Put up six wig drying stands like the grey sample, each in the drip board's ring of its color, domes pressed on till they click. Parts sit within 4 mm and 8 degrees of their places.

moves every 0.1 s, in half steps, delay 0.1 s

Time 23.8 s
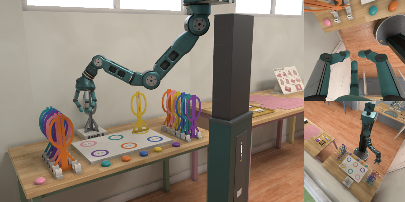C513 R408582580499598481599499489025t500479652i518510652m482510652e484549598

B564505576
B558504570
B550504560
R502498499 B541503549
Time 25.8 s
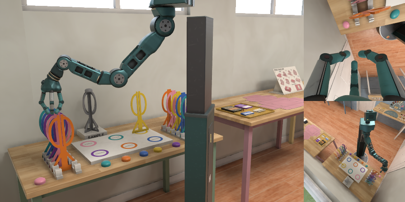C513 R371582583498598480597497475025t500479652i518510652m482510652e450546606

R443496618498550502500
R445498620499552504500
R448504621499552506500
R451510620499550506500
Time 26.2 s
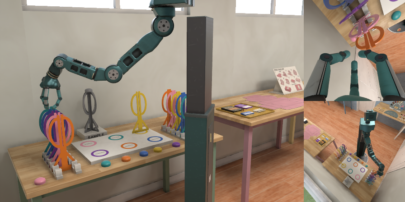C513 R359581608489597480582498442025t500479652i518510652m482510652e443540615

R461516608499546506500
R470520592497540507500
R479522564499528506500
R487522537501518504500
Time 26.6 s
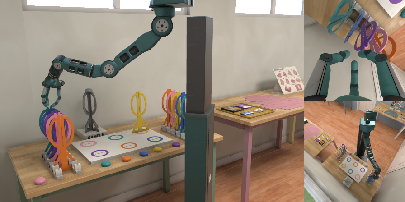C513 R352585629479596483560499420025t500479652i518510652m482510652e439535623

R493512514500508502500
R498506502
hold
hold
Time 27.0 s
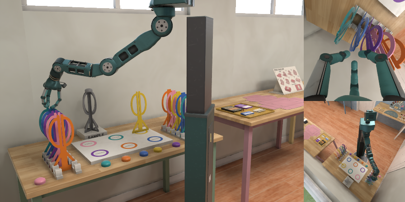C513 R350587632477596485556500417025t500479652i518510652m482510652e439534623

R499522504t500502500i499499500m502499500
R498544509t500504500i497498500m504498500
R495550507
R492536500t500504500i497498500m504498500
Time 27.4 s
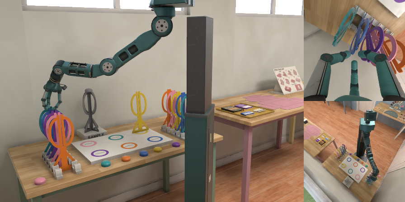C513 R350593633478596484556500417020t500481652i516509652m485509652e438533624

R493520497t500504500i497498500m504498500
Rt500504500i497498500m504498500
Rt500504500i496498500m504498500
Rt500504500i496498500m504498500
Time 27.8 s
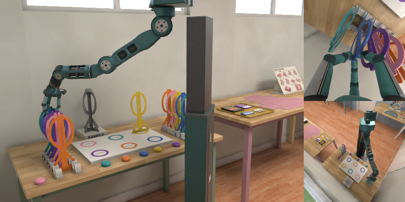C513 R349597633477596485556500417011t500486652i513507652m489506652e437532624

Rt500504500i496498500m504498500
Rt500499500i496498500m500500499
Ri496497500m499500499
Ri495497500
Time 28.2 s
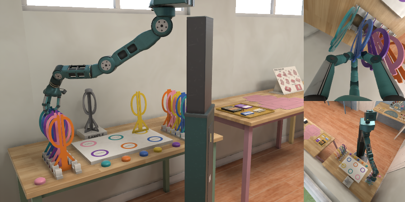C513 R349597633477596485556500417007t500487653i509505653m490506653e437532624

Ri495497499
Rt500511495i488493492m512493493
Rt500521488i477487481m524486483
Rt500527482i470483471m530483474
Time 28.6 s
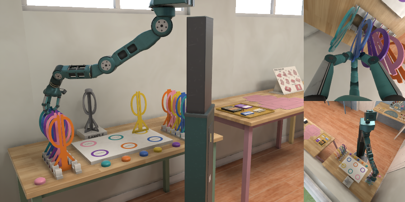C513 R349597633477596485556500417001t500487652i506503652m493504650e437532624

Rt500526484m528484476
Rt500525484i471483473
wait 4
R500498502
hold
hold
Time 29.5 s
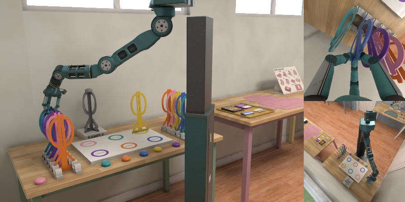C513 R349597633477596485556500417000t500489651i505503651m494503650e437532624

R500500500
hold
R500496500
R500480500
R500462500
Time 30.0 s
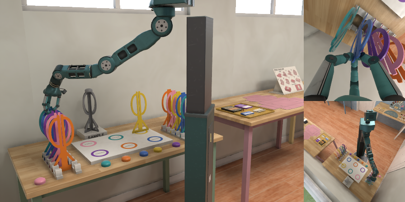C513 R349595633477596485556500417000t500489651i505503651m494503650e437532624

R500448500
R502444502500502500500
R510446510
R523454522498502498500
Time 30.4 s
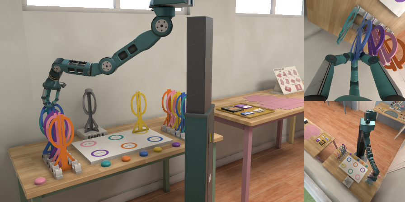C513 R349584634477596485555500417000t500489651i505503651m494503650e438534624

R546464546497504496500
R567474566497506496500
R584484579497508496500
R589490584497508496500
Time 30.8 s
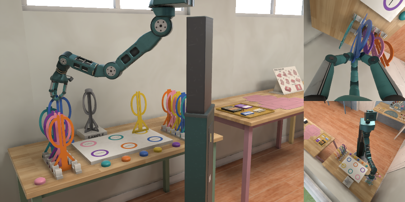C513 R362578646478596484552498414000t500489651i505503651m494503650e446542630

R590496588500508498500
R584502589500508498500
R572506581502508500500
R557506570502508500500
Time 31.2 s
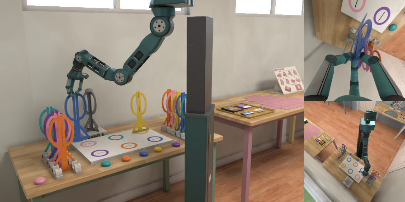C513 R379578663477596485546498411000t500489651i505503651m494503650e457551637

R539504551502506500500
R526502535
R514502518
R506500507
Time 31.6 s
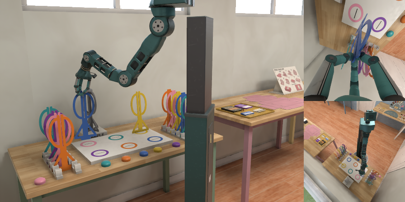C513 R385579671477596487544498410000t500489651i505503651m494503650e461553640

hold
R500498500500502500500
hold
hold
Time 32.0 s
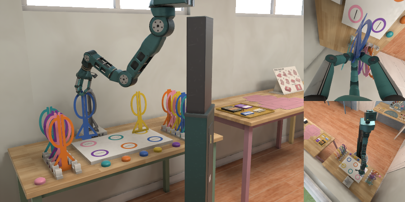C513 R385579671477596487543498410000t500489651i505503651m494503650e461553640

B500500500
B495500504
B486500513
B476499526
R507494494 B466498542
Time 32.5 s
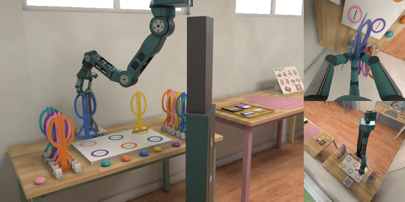C513 R387580670477596487544498410000t500489651i505503651m494503650e465553638

R507494493 B456497553
R505496493 B448496560
B441495566
R502498498 B436494570
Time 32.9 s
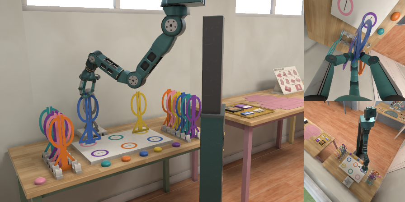C513 R399579645479596484555498416000t500489651i505503651m494503650e481553622

B431493573
B428493573
B426493571
B427493569
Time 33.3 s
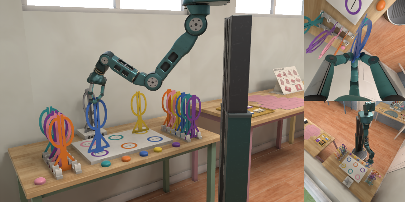C513 R423579610482596480571498429000t500489651i505503651m494503650e508553604

R502498502500498500500 B429493567
R499500504 B433494561
B438495555
B444495548
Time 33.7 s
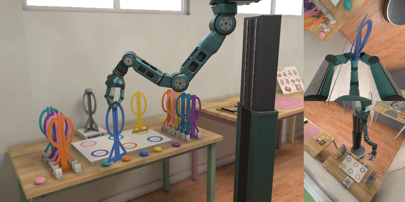C513 R453579582487596477584499445000t500489651i505503651m494503650e537553593

B452496542
R497502501 B460497533
B470497524
R495502502 B480498514
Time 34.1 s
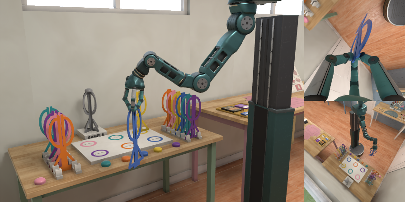C513 R476579568489596475590499456000t500489651i505503651m494503650e556553589

R492502503 B491498504
hold
hold
hold
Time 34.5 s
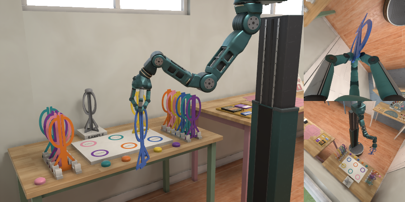C513 R480579568490596475590498457000t500489651i505503651m494503650e558553590

R503500499500502500500
hold
hold
hold
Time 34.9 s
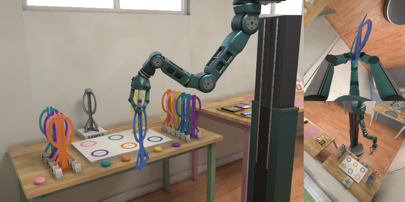C513 R480579567490596475590498457000t500489651i505503651m494503650e558553590

R497500501
hold
hold
R502500523500502500500 B500500500
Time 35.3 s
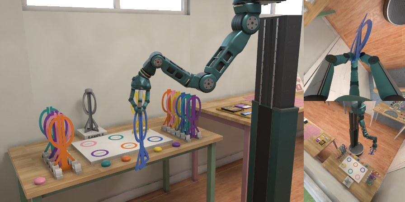C513 R479579567490596475590498457000t500489651i505503651m494503650e558553590

R501502552500506500500
R499506585500510500500
R499506607500512500500
R501508622500514500500
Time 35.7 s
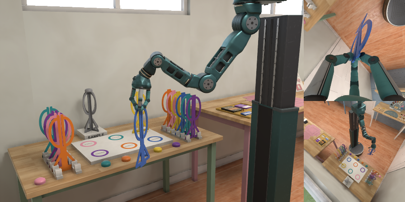C513 R480580579489596476588498452000t500489651i505503651m494503650e559555597

R502508624502514501500
R506508626502514501500
R507506627500514500500
R507506627500514500500
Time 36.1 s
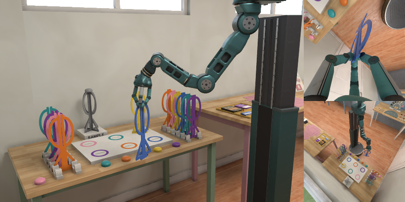C513 R480581605486596477583499444000t500489651i505503651m494503650e561556607

R507506627503514499500
R510506626503514499500
R512506627503514499500
R514506626503514499500
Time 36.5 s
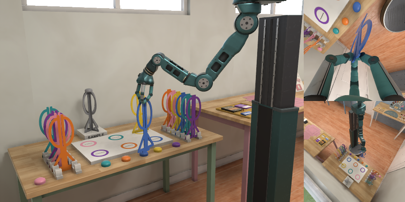C513 R482583632484597479577499436000t500489651i505503651m494503650e562555618

R517504625503514499500
R517504625503516499500
R520504624504516497500
R520502624504514496500
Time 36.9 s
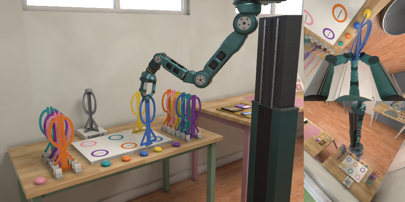C513 R485584658483597482569499428000t500489651i505503651m494503650e561552629

R522500624507514495500
R525502623508516493500
R526504616509516491500
R525508605512512490500
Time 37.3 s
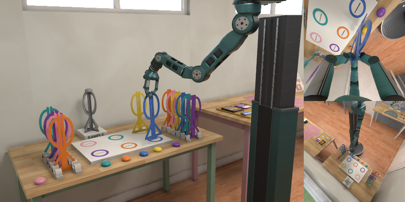C513 R490585683486598487561498421000t500489651i505503651m494503650e560545641

R523512588512510490500
R517518560509508491500
R509518536507504495500
R504512513
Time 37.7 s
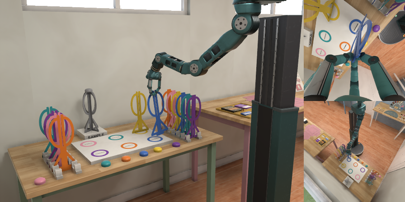C513 R494588700492600494556499417000t500489651i505503651m494503650e558540647

hold
hold
hold
hold
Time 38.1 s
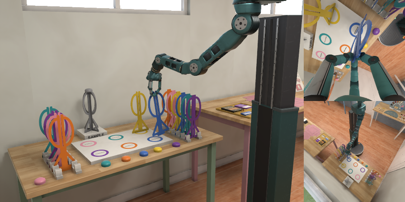C513 R495589701492600495556500417000t500489651i505503651m494503650e559540646

hold
R493516496502502496500
R488530494505504494500
R483526489
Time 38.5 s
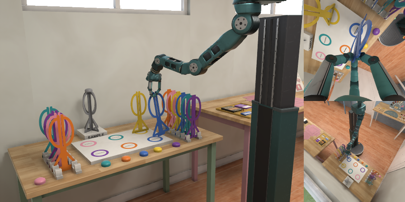C513 R494592700495600497555500416000t500489651i505503651m495503650e557539646

R481512488
R477506488
R472504488
R476500490t500498503i499499501m500500503
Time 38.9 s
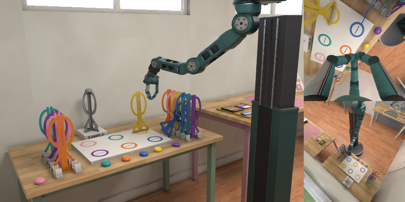C513 R489594698495600498555501416000t500493649i505503651m495503649e554537645

R487500495
Rt500500502m501499502
Rt500504500i497498499m503498500
Rt500503498i493496496m505497497
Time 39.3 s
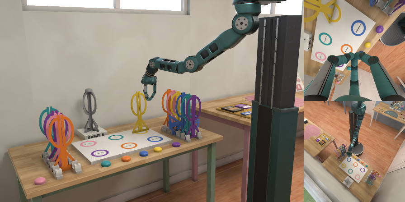C513 R487594697495600498555501416000t500491653i507504654m493504654e553535645

Rt500504498i492495496m506496496
Rt500504498
hold
R497500487496498498500t500502499i495497497m504497498
R496498464492494498500t500495499i503502498m497502499
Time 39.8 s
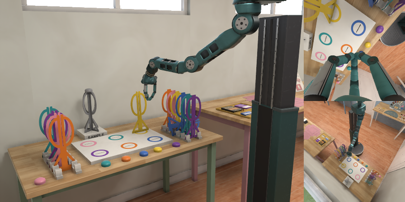C513 R487594697496600497555500417000t500491653i506504654m493504653e553535645

R492494436486488497500t500487500i512507499m488507500
R493492409479482496500t500485500i514508499m486508500
R492490388473478495500
R492488379471476496500
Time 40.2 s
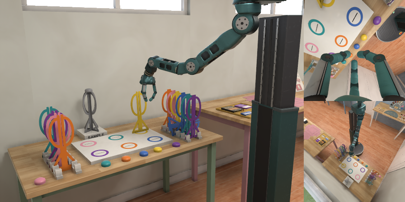C513 R485592679499599483564488424028t500477652i519511652m481511653e553539640

R494488376470476498500t500499500
R494486376470476498500
R496486375472476497500
R498484376472476497500
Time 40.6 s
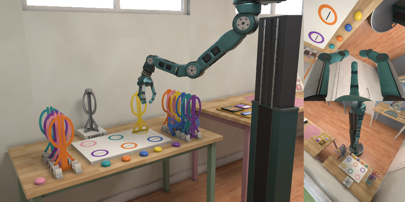C513 R484589653505593465575474440032t500475652i521512652m479512653e552543633

R501486375471478499500
R501484375471478499500
R501484375473478500500
R503484374473478500500
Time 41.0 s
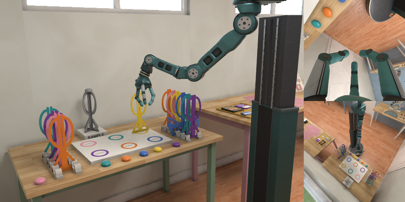C513 R485586627512585449583464459032t500475652i521512652m479512653e552546626

R505484375473478500500
R506482377473478500500
R506484386477480502500
R506488400479482501500
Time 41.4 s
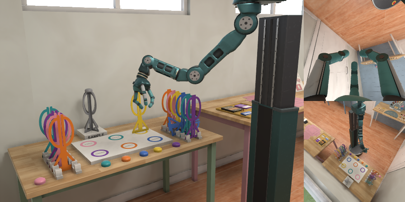C513 R486582602521575438588458479032t500475652i521512652m479512653e552548618

R505492420484486501500
R502496443488492501500
R501500467493496501500
R500500487
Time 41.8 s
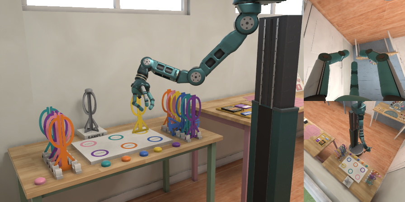C513 R487581588525570433590457489032t500475652i521512652m479512653e552548614

R499500497
hold
hold
B498500501
B493500504
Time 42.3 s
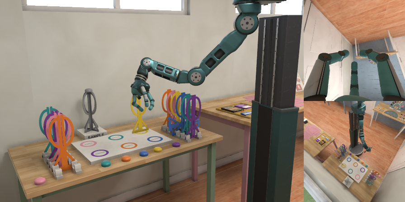C513 R487581588525570433590457489032t500475652i521512652m479512653e552548614

B485500509
B476500514
B467500518
B459499522
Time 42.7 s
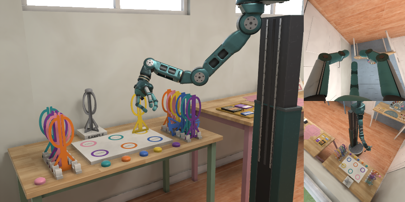C513 R496582585528570434590457493032t500475652i521512652m479512653e560548614

R506496501 B452499527
B446499531
B441498534
B436498539
